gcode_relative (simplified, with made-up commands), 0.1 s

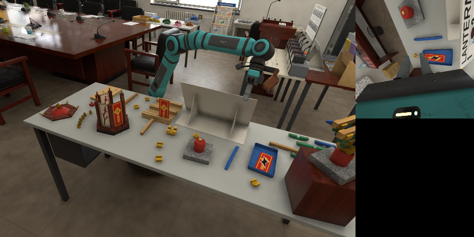R 691 527 1083, 43 -22 -88, -79 38 -48, 26. Camera 1557 223 1518, -83 0 -56, -5 100 7

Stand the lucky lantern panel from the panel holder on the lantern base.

G91 G1 X-5.1 Y-22.6 Z0.7 A0.8 B1.5 C0.0 S25.8
